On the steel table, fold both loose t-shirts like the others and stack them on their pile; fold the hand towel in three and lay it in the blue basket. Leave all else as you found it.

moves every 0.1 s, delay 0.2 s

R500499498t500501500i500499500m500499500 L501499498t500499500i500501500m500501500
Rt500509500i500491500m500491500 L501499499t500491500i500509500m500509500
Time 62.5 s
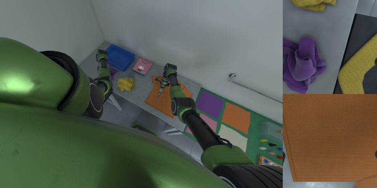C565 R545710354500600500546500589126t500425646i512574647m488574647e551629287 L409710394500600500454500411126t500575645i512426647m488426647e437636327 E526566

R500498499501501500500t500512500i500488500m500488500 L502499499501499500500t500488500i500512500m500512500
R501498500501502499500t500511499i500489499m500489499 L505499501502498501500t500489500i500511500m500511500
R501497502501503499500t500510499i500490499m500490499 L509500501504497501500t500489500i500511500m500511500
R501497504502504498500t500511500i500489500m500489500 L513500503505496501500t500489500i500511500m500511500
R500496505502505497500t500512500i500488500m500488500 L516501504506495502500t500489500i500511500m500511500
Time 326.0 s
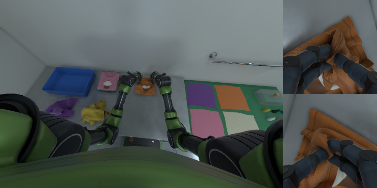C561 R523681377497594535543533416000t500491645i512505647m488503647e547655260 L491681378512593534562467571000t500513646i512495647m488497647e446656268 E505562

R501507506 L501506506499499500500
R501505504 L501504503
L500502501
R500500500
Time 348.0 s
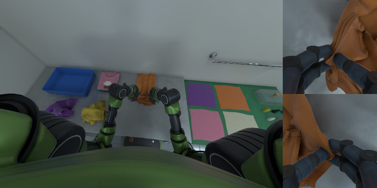C561 R516665320492599511563513423000t500491645i512505647m488503647e554656229 L484667327510599508579487560000t500513645i512495647m488497647e435656241 E505562

R497518465496495501500 L497516466497505499500
R497518469497495501500 L497516469497505499500
R498517473498496501500 L497515473497504500500
R498515477498497501500 L497514477497503500500
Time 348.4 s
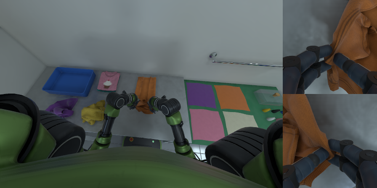C561 R514671307491599506567511426000t500491645i512505647m488503647e560653217 L482672314511599504583489555000t500513645i512495647m488497647e430653229 E505562

R498512482 L498512482498502500500
R499510486499498500500 L499510486498502500500
R499507491499498500500 L499507490
R499505493 L499504493
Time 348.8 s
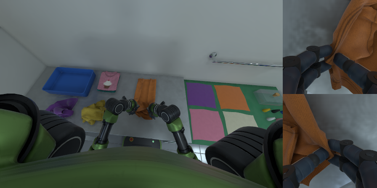C561 R513676300490599504569510429000t500491645i512505647m488503647e563651211 L481676307511599501584490553000t500513645i512495647m488497647e427651224 E505562

hold
hold
hold
L500500500
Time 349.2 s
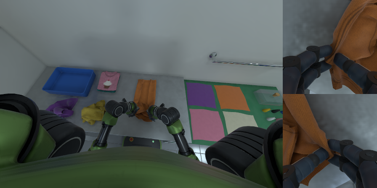C561 R513678298490599503570509430000t500491645i512505647m488503647e565650209 L481678305510599500585491552000t500513645i512495647m488497647e425650221 E505562

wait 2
R501498502 L500498501
R501496504501501500500 L501496503501500500500
R501492508501502500500 L501492508501499500500
R501488512501502500500 L502488512501498500500
R502483518501503499500 L503483518502497500500
R503479523502504499500 L503480522502496500500
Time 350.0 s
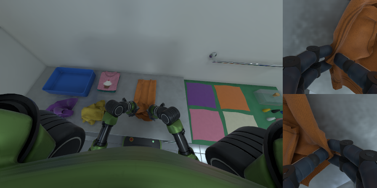C561 R513677299490599504570510429000t500491645i512505647m488503647e564651210 L481677306510599501585491552000t500513645i512495647m488497647e426650222 E505562

R504477530502505499500 L504478529503495501500
R505476535502506499500 L505477534503494501500
R506476541501506499500 L506478540501494501500
R506477545500507499500 L506479543499493500500
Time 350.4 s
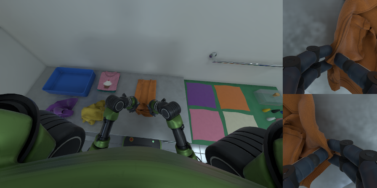C561 R515669308491599506566511426000t500491645i512505647m488503647e558655221 L483670314510599504582489556000t500513645i512495647m488497647e431655234 E505562

R507480548498507500500 L506482546498493500500
R507484549497508500500 L506485546497492500500
R507492547494507500500 L506492545494493501500
R506501544491506501500 L506500542491494501500
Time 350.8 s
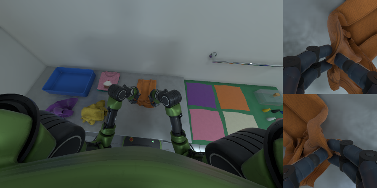C561 R517662323492599506560510421000t500491645i512505647m488503647e551657240 L485663329509599504577490563000t500513645i512495647m488497647e440657252 E505562

R506514541487504501500 L506511538488496502500
R505524538485503501500 L505520536485497502500
R505528534484503501500 L505525533484497502500
R504528530485502501500 L504525530485497502500
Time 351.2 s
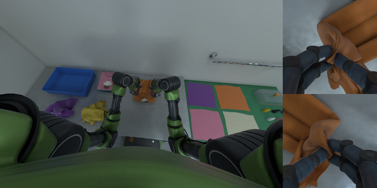C561 R519664338491599494554500416000t500491645i512505647m488503647e547656258 L487664343507599493573500568000t500513645i512495647m488497647e446656269 E505562

R504524526487502501500 L503523525487498501500
R503521521489501501500 L503520521488499501500
R502516516491501501500 L502516516490499501500
R502512512493501501500 L502512512493499501500
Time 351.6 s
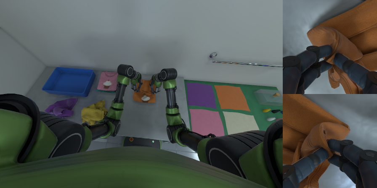C561 R521673348489597477552486416000t500491645i512505647m488503647e546652269 L489673353506597475571514569000t500513645i512495647m488497647e449652281 E505562

R501508508495501500500 L501509508495499501500
R501506504497501500500 L501506504
R500503501498500500500 L500503502
L500501500
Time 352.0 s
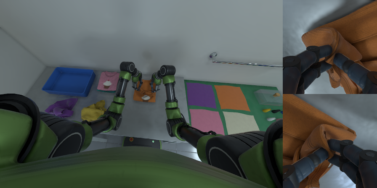C561 R522677352487594469552479417000t500491645i512505647m488503647e546651274 L489677357505594466570521568000t500513645i512495647m488497647e451651285 E505562

L500500499500500500500
L500499499
hold
hold
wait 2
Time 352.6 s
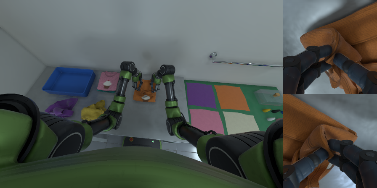C561 R522678352487594467552478417000t500491645i512505647m488503647e546650275 L490678357504594465570522568000t500513645i512495647m488497647e451650287 E505562

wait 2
R500497500 L500497500
R500494502 L500495502
R500490505 L500491505
R501488507 L501488507
R501486509 L501485509
R501486509 L501485509
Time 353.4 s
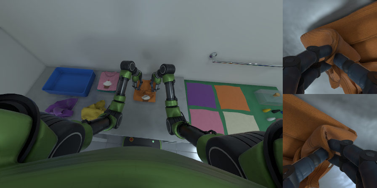C561 R522676354487594467552478417000t500491645i512505647m488503647e546650277 L490676359504594465570522568000t500513645i512495647m488497647e451649289 E505562

R501488507 L501488507
R501490505 L501491505
L500494502
hold
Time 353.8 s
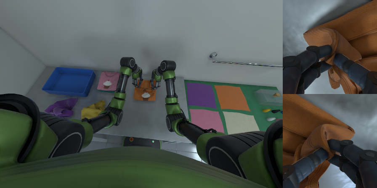C561 R522672356487594467552478417000t500491645i512505647m488503647e546648281 L490672362504594465570522568000t500513645i512495647m488497647e452648292 E505562

hold
hold
hold
hold
